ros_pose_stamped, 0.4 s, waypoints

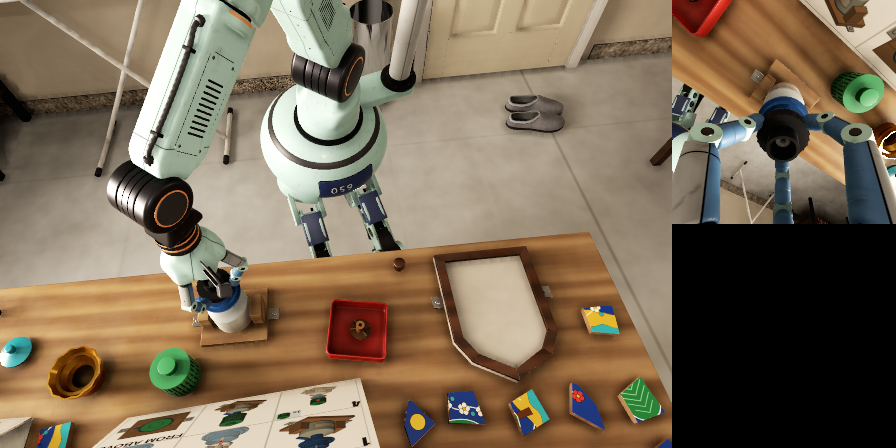R 292 -347 156, 0 1 -100, -15 -99 -1, 50, tips 0 -33 146, 28 16 145, -31 15 145. Base. Camera 678 -238 810, -53 16 -83, 37 93 -6
pose: {position: {x: 0.2925, y: -0.3471, z: 0.1559}, orientation: {x: -0.997, y: 0.075, z: 0.000, w: 0.005}}
gripper: {position: 0.0500}
thumb: {thumb_x: 0.0000, thumb_y: -0.0333, thumb_z: 0.1459}
index: {index_x: 0.0276, index_y: 0.0156, index_z: 0.1453}
middle: {middle_x: -0.0306, middle_y: 0.0148, middle_z: 0.1453}
base: {forward: 0.0000, left: 0.0000, turn_left: 0.000}

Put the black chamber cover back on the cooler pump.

pose: {position: {x: 0.2914, y: -0.3495, z: 0.1553}, orientation: {x: -0.875, y: 0.485, z: 0.000, w: 0.001}}
gripper: {position: 0.0357}
thumb: {thumb_x: 0.0000, thumb_y: 0.0033, thumb_z: 0.1278}
index: {index_x: -0.0114, index_y: -0.0044, index_z: 0.1203}
middle: {middle_x: 0.0104, middle_y: -0.0093, middle_z: 0.1183}
base: {forward: 0.0001, left: -0.0003, turn_left: 0.000}
